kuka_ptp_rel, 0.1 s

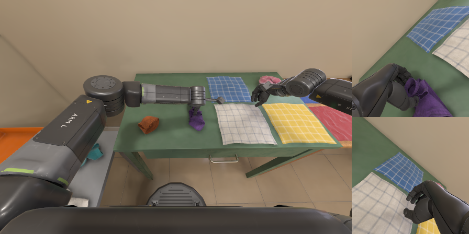R joints 101 74 -111 101 -111 47 -144, 505 -404 967, 0 0 -100, 100 1 0, 20, tips 15 29 124, 21 64 125, 4 65 125, -13 65 121, -28 67 109. L joints 84 0 -103 77 47 -67 83, 521 -110 892, 0 0 -100, -99 14 0, 41, tips 15 -18 124, 21 -75 126, 4 -72 126, -13 -75 122, -28 -79 110. Torso joints 330. Base. Head 0 52. Camera 76 -3 1414, 60 0 -80, 0 -100 0

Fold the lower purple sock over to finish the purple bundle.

R: GRIP(19.8)
L: GRIP(31.9)
L: SET_thumb({thumb_x 0.0, thumb_y -1.0, thumb_z 0.0})
L: SET_index({index_x 0.0, index_y 1.8, index_z 0.0})
L: SET_middle({middle_x 0.0, middle_y 1.8, middle_z 0.0})
L: SET_ring({ring_x 0.0, ring_y 2.5, ring_z 0.0})
L: SET_little({little_x 0.1, little_y 1.8, little_z 0.0})
